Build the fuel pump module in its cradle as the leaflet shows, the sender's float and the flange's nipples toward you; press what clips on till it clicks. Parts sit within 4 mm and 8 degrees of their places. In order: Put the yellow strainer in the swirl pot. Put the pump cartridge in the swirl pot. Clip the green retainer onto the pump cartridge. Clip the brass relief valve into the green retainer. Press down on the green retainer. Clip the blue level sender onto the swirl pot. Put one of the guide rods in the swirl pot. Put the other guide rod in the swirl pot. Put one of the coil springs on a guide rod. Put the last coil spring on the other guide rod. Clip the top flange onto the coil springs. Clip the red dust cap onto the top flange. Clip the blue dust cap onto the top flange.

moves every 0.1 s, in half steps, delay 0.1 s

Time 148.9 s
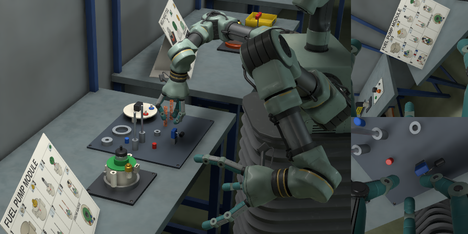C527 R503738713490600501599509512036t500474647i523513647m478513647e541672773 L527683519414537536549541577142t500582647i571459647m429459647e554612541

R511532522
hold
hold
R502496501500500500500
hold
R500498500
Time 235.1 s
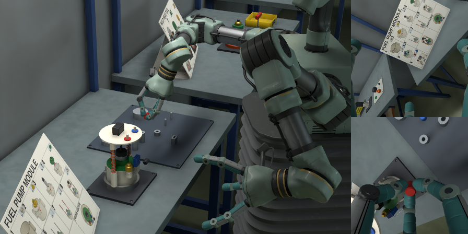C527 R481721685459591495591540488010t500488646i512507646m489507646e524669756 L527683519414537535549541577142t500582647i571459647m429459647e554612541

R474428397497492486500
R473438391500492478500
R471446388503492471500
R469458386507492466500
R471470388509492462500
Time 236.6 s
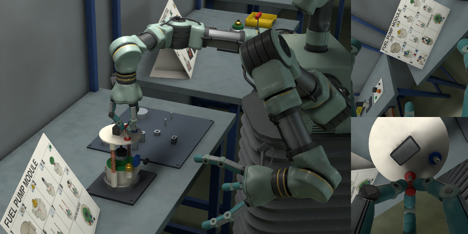C527 R469709640500600499600500499010t500488646i512507646m489507646e506655700 L527683519414537536549541577142t500582647i571459647m429459647e554612541

hold
hold
R504498505
hold
R503498502t501511494i483491490m514493492
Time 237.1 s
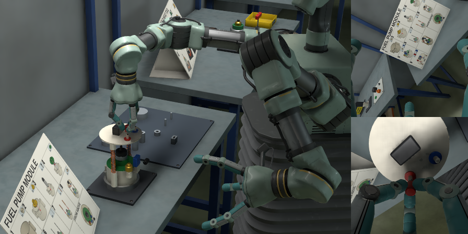C527 R469709640500600499600500499010t500488646i512507646m489507646e506655701 L527683518414537536549541577142t500582647i571459647m429459647e554612541

hold
hold
R502506504
R499516504
R499522504
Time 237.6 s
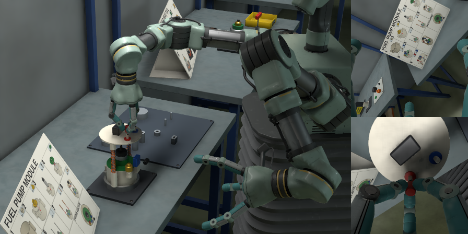C527 R469710640500600499600500499010t500489646i512507646m489507646e506655701 L527683518414537536549541577142t500582647i571459647m429459647e554612541

R501520503
hold
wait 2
R503498502
hold
R503500502
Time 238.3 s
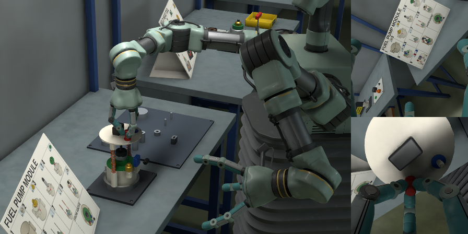C527 R469713640500600499600500499009t500489646i512507646m489507646e505658701 L527683518414537536549541577142t500582647i571459647m429459647e554612541

R502506504
R502514504
R502518504
R503518502
R503514502
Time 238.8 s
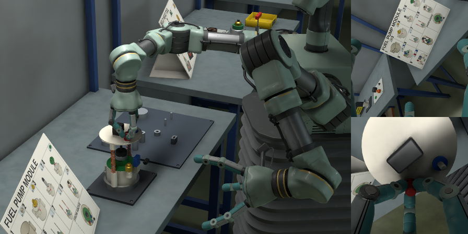C527 R469715640499600499600501499009t500489645i512507646m489507646e505659701 L527683518414537536549541577142t500582647i571459647m429459647e554612541

R503510502
R502498504
R502488504501500498500
R502486504
hold
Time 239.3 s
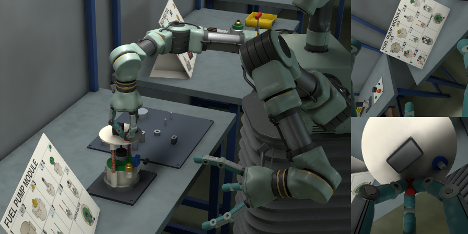C527 R469715640500600500600500499010t500489646i512507646m489507646e505659701 L526684518414537536549541577142t500582647i571459647m429459647e554612541

R503488502
hold
R504490501
hold
Rt501511494i482491489m514494492
hold
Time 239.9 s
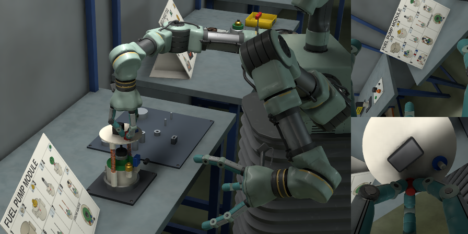C527 R469715640500600500600500499010t500488646i512507646m489507646e505658701 L526683518414537536549541577142t500582647i571459647m429459647e554612541

R503496502
R503500502t501508496i487493492m510496494
R503502502t500503499i495497498m504498499
R503500502t500499500i501500500m499500500
Rt500498500i502501500m499501500
Rt500497500i503502500m498502500
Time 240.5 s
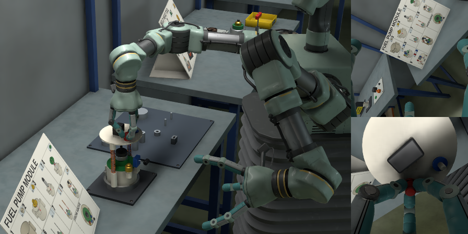C527 R469715639500600499600500499012t500487646i512508646m487507647e505659701 L527683518414537536549541577142t500582647i571459647m429459647e554612541

Rt500496500i504502500m497502500
Rt500493500i504502500m495503500
hold
Ri502501500
hold
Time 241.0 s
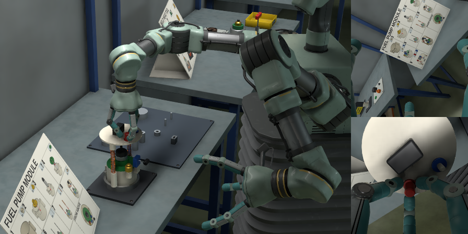C527 R469715640500600500600500499024t500480646i517510646m483510646e505659701 L526683519414537536549541577142t500582647i571459647m429459647e554612541

R503494502t500497500i503502500m497501500
R502476504499498504500m498501500
R502456508497496508500m498501500
R502438526493492517500
R503436546490488525500
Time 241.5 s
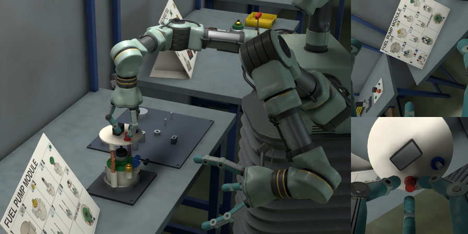C527 R469711640497600499600503500031t500476646i520512646m479512646e506657702 L526684518414537536549541577142t500582647i571459647m429459647e554612541

R499450575489486534500
R498472595491484538500
R496498611496482538500e527526633
R494516618498480538500
R493532619505480535500
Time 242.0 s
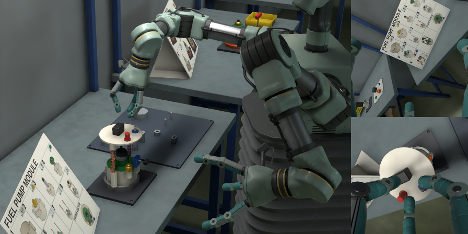C527 R467704658471595491595530511032t500476646i520512646m479512646e510654726 L527683519414537536549541577142t500582647i571459647m429459647e554612541

R492544618511482530500
R493554616516482519500
R492562614518482510500
R491568608519482501500
R490576602519482494500
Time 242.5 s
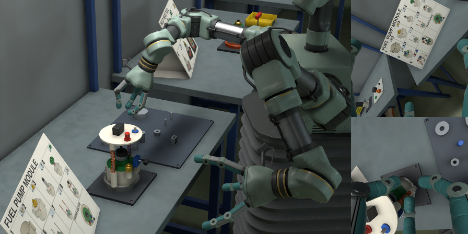C527 R465715684456590494585543529032t500476646i520512646m479512646e520662750 L527683518414537536549541577142t500582647i571459647m429459647e554612541

R489582597519482484500
R491588591517482475500
R491588581513480467500
R493588570511480464500
R491586559506482460500
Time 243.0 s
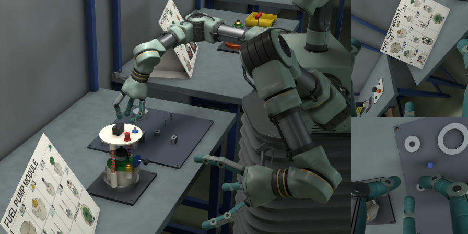C527 R463735705472596500585524546032t500476646i520512646m479512646e525668757 L527683519414537536549541577142t500582647i571459647m429459647e554612541

R493584549504484462500
R494572537501486467500
R498558528500488476500
R500532514499492484500
R503512507
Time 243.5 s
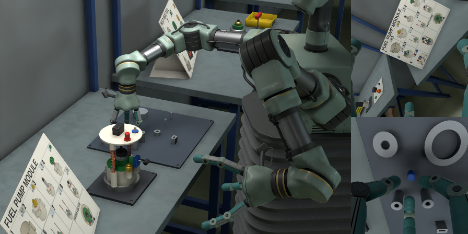C527 R462752714498600500583501556032t500476646i520512646m479512646e521675751 L526683519414537536549541577142t500582647i571459647m429459647e554612541

hold
hold
hold
R502518501
R499536502
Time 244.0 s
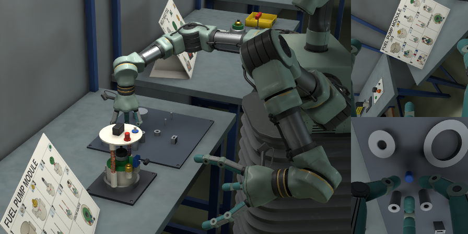C527 R462753715500600500582500557032t500476646i520512646m479512646e521676750 L527683519414537536549541577142t500582647i571459647m429459647e554612541

R502548501
R500540500
R502526501
R502510501
hold
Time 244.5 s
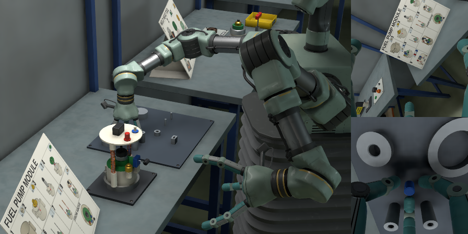C527 R462761715500600500582500557032t500476646i520512646m479512646e520681748 L526683519414537536549541577142t500582647i571459647m429459647e554612541

Rt500503500i497498500m503498500
Rt500504500i496498500m504498500
Ri496498500m504498500
Rt500504500i496497500m504498500
Rt500504500i496497500m504498500
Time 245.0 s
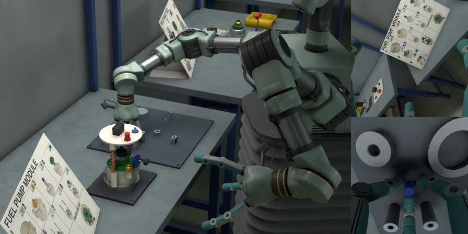C527 R462762715500600500582500557024t500480646i517510646m483510647e520681748 L527683519414537536549541577142t500582647i571459647m429459647e554612541

Rt500504500i496497500m504498500
Rt500504500i496498500m504498500
Rt500504500i496498500m504498500
Rt500504500i496498500m504497500
Rt500501500i497498499m503498499
Rt500506497i491495495m509495495
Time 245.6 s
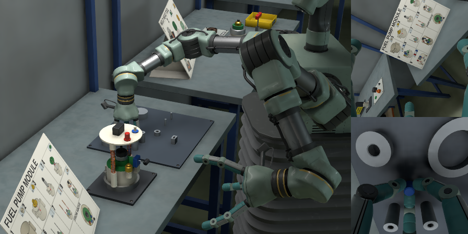C527 R462762715500600500582500557013t500486647i512507647m487507647e520681748 L527683519414537536549541577142t500582647i571459647m429459647e554612541

Rt500510494i486492490m515492490
R502496501t500512493i484491489m516491489
R502488501i485492491m515491490
R503478499
R503466499
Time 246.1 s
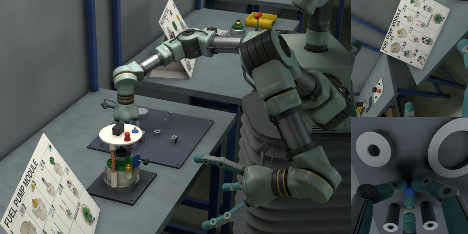C527 R462761715500600500582500557010t500487646i511506646m489507646e520681748 L526683519414537536549541577142t500582647i571459647m429459647e554612541

R502460501
R501460503
R503466502
hold
hold
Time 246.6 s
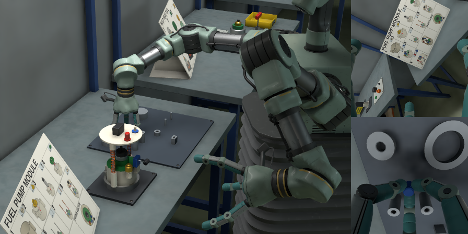C527 R462754715500600500582500557010t500487646i511506646m489507646e520676750 L527683519414537536549541577142t500582647i571459647m429459647e554612541

hold
hold
hold
R503496499
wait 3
R505478486500500510500
R509458472501498520500
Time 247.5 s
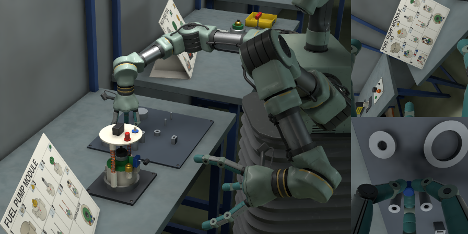C527 R462753714500600500582500557010t500487646i511506646m489507646e521676750 L527683519414537536549541577142t500582647i571459647m429459647e554612541

R515434454502496533500
R519420440500494539500
R522412425498492542500
R523408417496492541500
R523410409494492537500
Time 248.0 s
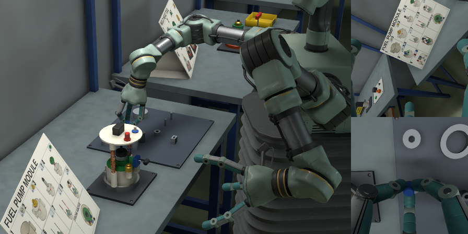C527 R464737702473596500577521560010t500487646i511506646m489507646e524670756 L527683519414537536549541577142t500582647i571459647m429459647e554612541

R524410405494492530500
R524412402494492513500
R522414401495490494500
R521418398497490476500
R520422397502490465500
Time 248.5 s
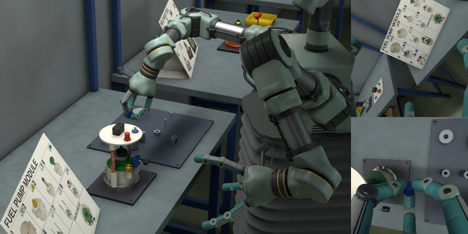C527 R468718680462592494570533564010t500487646i511506646m489507646e520662750 L527683519414537536549541577142t500582647i571459647m429459647e554612541

R519428394506492460500
R519438399507492458500
R518460410509494462500
R517482426510494468500
R510510454508496478500
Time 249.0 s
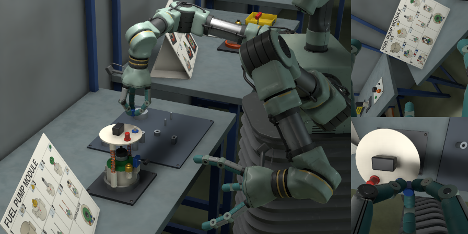C527 R473705658491600497572508569010t500487646i511506646m489507646e510649725 L526684518414537536549541577142t500582647i571459647m429459647e554612541

R506526477505498486500i485493492m514490491
R502524497
R503512502
hold
hold
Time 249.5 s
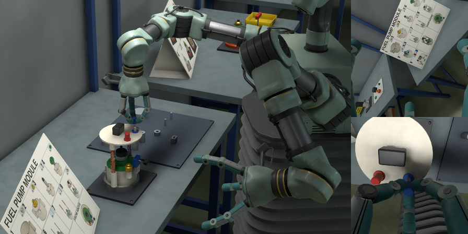C527 R474709653500600500572500570010t500487646i510506646m488506646e508650715 L526683519414537536549541577142t500582647i571459647m429459647e554612541

hold
R503508502498500499500
R503516502
R503522502
R503518502
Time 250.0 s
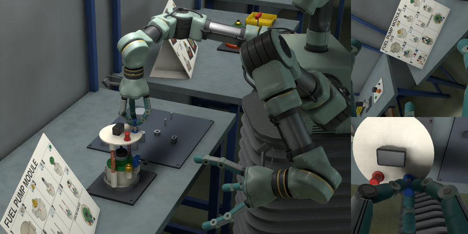C527 R474711653500600499572500570010t500487646i510506646m488506646e508651715 L527683518414537536549541577142t500582647i571459647m429459647e554612541

R503512502
hold
hold
hold
hold
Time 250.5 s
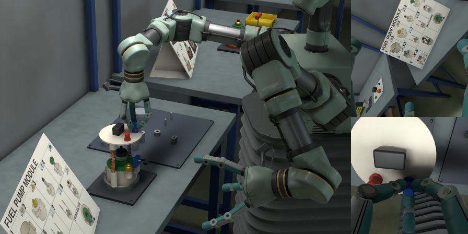C527 R474713653500600499572500570010t500487646i510506646m488506646e507653716 L527684518414537536549541577142t500582647i571459647m429459647e554612541

hold
hold
hold
R502498504i487492492m516491491
hold
hold
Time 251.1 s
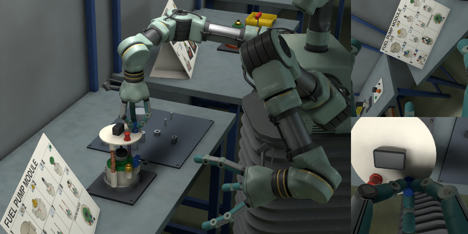C527 R474713653500600499572500570010t500487646i510506646m488506646e507653716 L527683518414537536549541577142t500582647i571459647m429459647e554612541

R502506504
R502514504
R502520504
R501518503
R502514504
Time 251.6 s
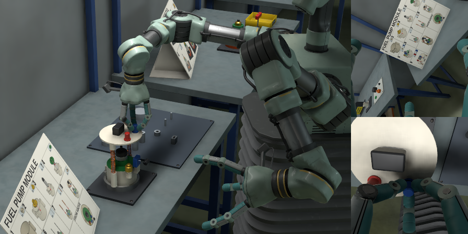C527 R474715653500600499572500570010t500487645i510506646m488506646e507654716 L527683518414537536549541577142t500582647i571459647m429459647e554612541

R502510504
R501498506
R499486504
R501486503
hold
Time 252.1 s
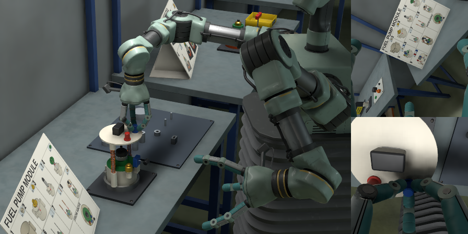C527 R474715653500600499572500570010t500487645i510505646m488506646e507654716 L527684518414537536549541577142t500582647i571459647m429459647e554612541

R504490501
hold
hold
R503496502
R503500502t500509496i490495494m512494493
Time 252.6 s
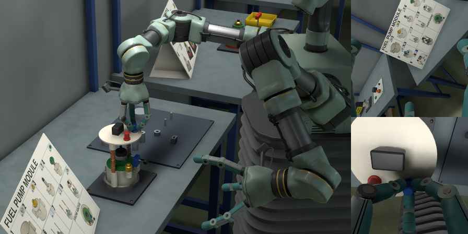C527 R474715653500600500572500570010t500486646i511505646m488506646e507654716 L526683518414537536549541577142t500582647i571459647m429459647e554612541

Rt500503499i496498498m504498498
Rt500499500i501500500m499500500
Rt500497500i502501500m498501500
Rt500496500i503501500m498501500
Rt500496500i503502500m497501500
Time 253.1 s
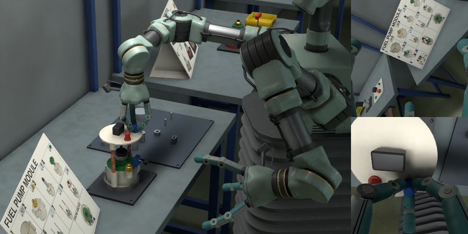C527 R474715653500600499572500570014t500485646i512507646m486507647e507654716 L527683518414537536549541577142t500582647i571459647m429459647e554612541

Rt500496500i505503500m495503499
Ri505503500
Rt500498500m497502500
hold
R502496504i501501500
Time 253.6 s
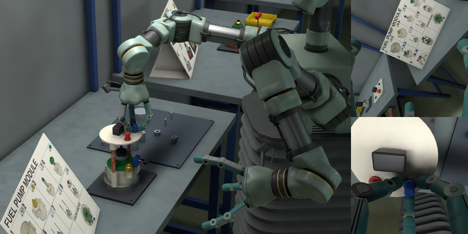C527 R474715653500600499572500570025t500480646i518510646m481510646e507654716 L527683518414537536549541577142t500582647i571459647m429459647e554612541

R502482504
R504464505t500495500i504503500m497502500
R505446506t500486500i511507500m489507500
R510438514499500502500t500479500i518511500m482511500
R518440527496500512500m485509500
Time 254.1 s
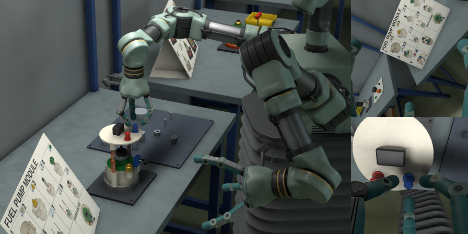C527 R474709653500600499572500570041t500470646i524514646m475514647e508651716 L526683518414537536549541577142t500582647i571459647m429459647e554612541

R529448542493500524500t500490500
R537458555491500535500i504502500
R542462563490500539500
R542466563490500539500
R541468560491500535500
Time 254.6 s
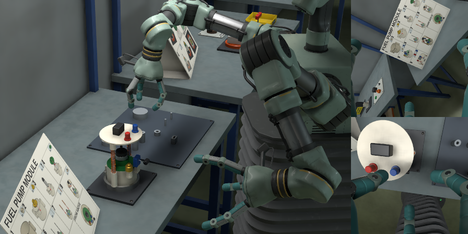C527 R480699663478597494569520569069t500457646i537521646m463521647e513645732 L527683519414537536549541577142t500582647i571459647m429459647e554612541

R534474550492500529500
R526478540494500523500
R516488523
R509494511498500506500
hold
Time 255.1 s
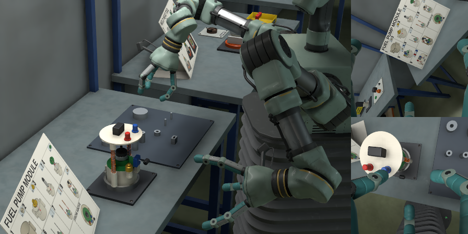C527 R486694672460591489564536568070t500457646i537521646m463521647e521644747 L527683519414537536549541577142t500582647i571459647m429459647e554612541

R502498501
hold
hold
hold
hold
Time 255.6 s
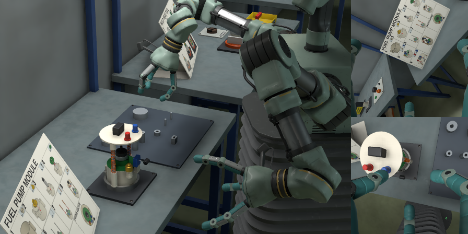C527 R486694672460591489564536568070t500457646i537521646m463521647e521645748 L526683518414537536549541577142t500582647i571459647m429459647e554612541

hold
hold
hold
hold
hold
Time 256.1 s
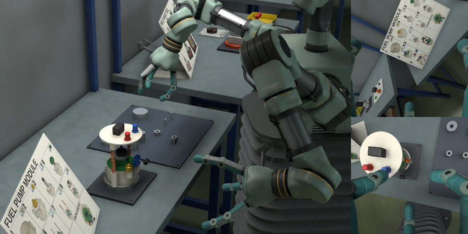C527 R486694672460591489564536568070t500457646i537521646m463521647e521645747 L527683519414537536549541577142t500582647i571459647m429459647e554612541

done
